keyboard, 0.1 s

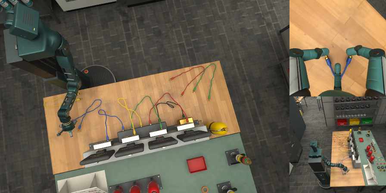R -636 1404 -77, -28 93 -25, -38 13 91, 49, tips 0 -33 139, 28 16 139, -28 16 139. Base. Camera 1482, 0 99 14, 100 0 0

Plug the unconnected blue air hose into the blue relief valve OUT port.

> d6 f1 w2 q5 j2 x7
